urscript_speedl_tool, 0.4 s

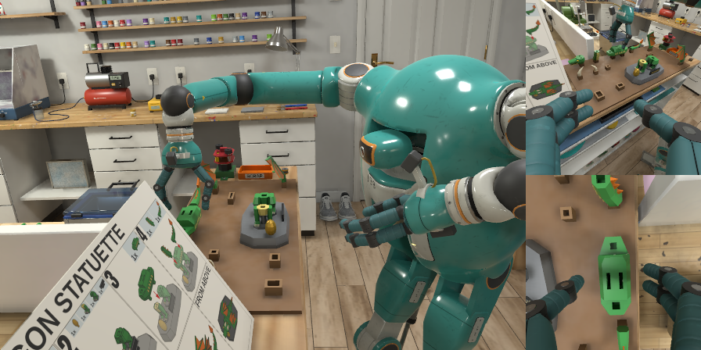R -200 403 890, 0 98 -21, -100 1 5, 73, tips 0 -46 145, 12 45 147, -12 45 146. L 138 311 593, -69 43 58, 62 -4 78, 50, tips 0 34 146, 12 -33 147, -12 -33 147. Base. Camera 1372, -2 36 93, 100 5 0

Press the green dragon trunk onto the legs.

speedl(in_tool([0.001, 0.001, 0.005, 0.00, 0.00, 0.00]), a=5) # right
rq_move(107) # right
set_thumb([0.000, 0.000, 0.000]) # right
set_index([0.000, 0.000, 0.000]) # right
set_middle([0.000, 0.000, 0.000]) # right
speedl(in_tool([0.000, 0.000, 0.000, 0.00, 0.00, 0.00]), a=5) # left
rq_move(153) # left
set_thumb([0.000, 0.000, 0.000]) # left
set_index([0.000, 0.000, 0.000]) # left
set_middle([0.000, 0.000, 0.000]) # left
set_base([0.000, 0.000, 0.000])
